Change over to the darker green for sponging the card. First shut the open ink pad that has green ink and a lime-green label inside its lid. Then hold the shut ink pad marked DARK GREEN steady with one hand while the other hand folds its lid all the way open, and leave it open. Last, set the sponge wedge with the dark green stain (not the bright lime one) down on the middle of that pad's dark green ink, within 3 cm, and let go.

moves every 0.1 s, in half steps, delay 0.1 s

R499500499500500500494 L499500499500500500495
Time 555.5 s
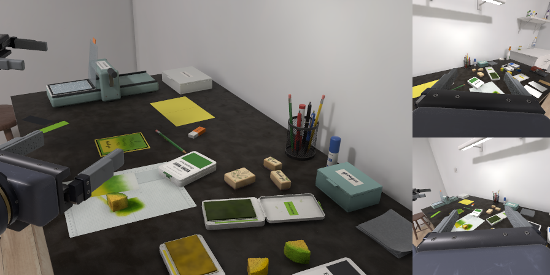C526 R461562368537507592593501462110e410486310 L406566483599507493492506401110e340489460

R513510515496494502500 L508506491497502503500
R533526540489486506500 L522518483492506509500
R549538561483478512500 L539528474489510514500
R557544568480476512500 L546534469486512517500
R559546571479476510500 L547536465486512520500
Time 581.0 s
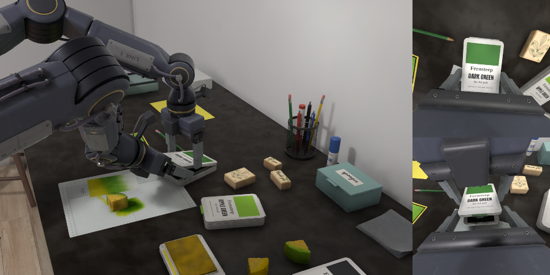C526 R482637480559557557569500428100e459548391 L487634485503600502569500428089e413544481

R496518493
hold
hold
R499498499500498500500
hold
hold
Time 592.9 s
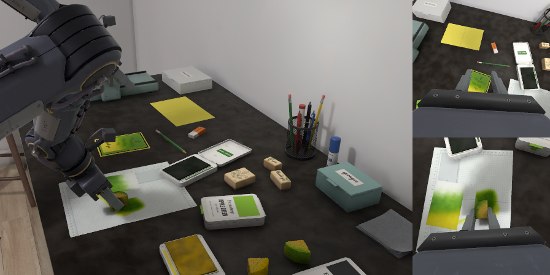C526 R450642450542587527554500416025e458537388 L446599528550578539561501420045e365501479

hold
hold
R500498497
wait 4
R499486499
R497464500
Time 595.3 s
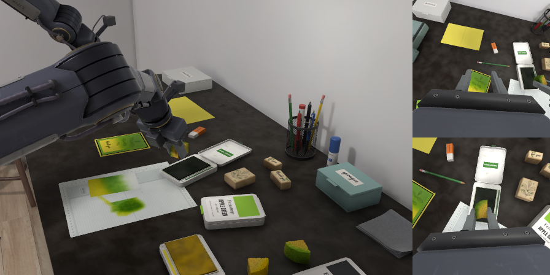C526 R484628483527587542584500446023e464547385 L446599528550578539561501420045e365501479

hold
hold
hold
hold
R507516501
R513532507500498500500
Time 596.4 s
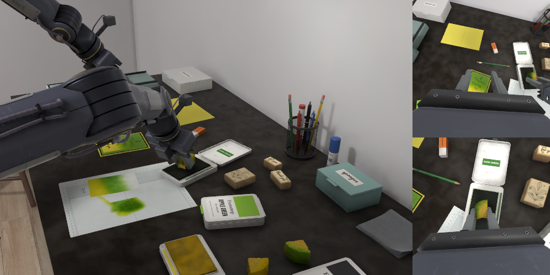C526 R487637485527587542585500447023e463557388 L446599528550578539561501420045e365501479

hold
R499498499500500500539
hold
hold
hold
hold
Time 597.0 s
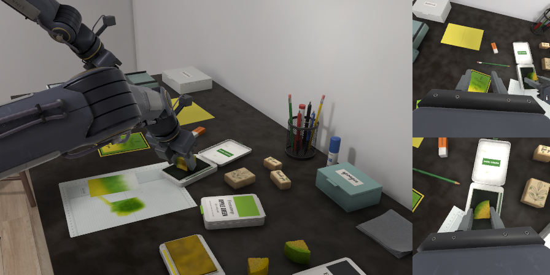C526 R487637485527587542585500447044e463557388 L446599528550578539561501420045e365501479

hold
R498494496
R496476490
R491454480
R487434465
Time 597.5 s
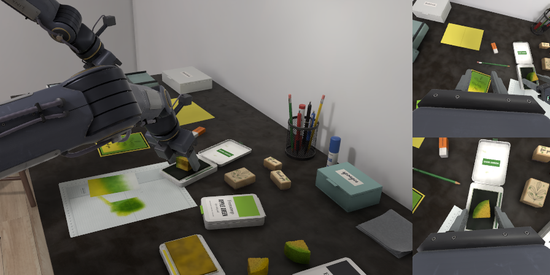C526 R487634484527587542585500447062e464553386 L446599528550578539561501420045e365501479

R481422451
R479418438
R477422428
R479432424
R479438421
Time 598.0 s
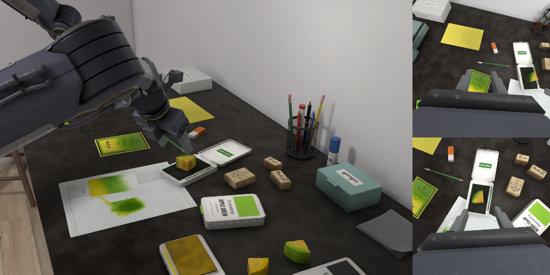C526 R482617472527587542585500447062e467536374 L446599528550578539561501420045e365501479

R480446425
R483460437
R489476459
hold
hold
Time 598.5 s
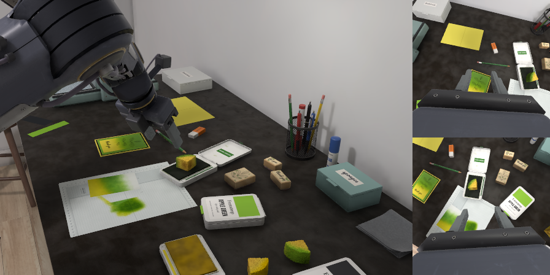C526 R478605455527587542585500447062e467523359 L446599528550578539561501420045e365501479

hold
hold
hold
hold
hold
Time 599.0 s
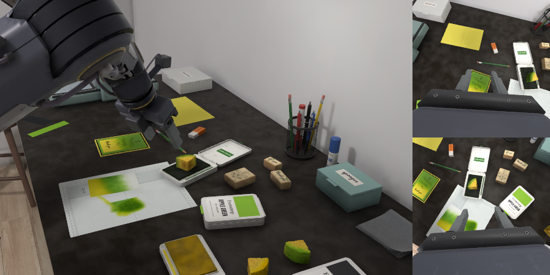C526 R478605455527587542585500447062e467523359 L446599528550578539561501420045e365501479

hold
hold
hold
hold
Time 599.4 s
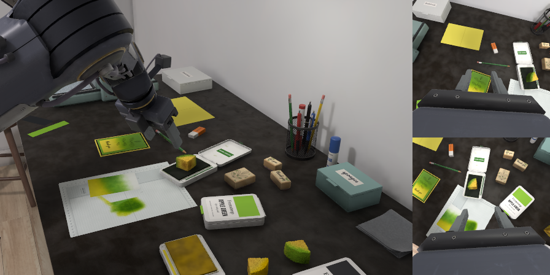C526 R478605455527587542585500447062e467523359 L446599528550578539561501420045e365501479

hold
hold
hold
hold
hold
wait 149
done
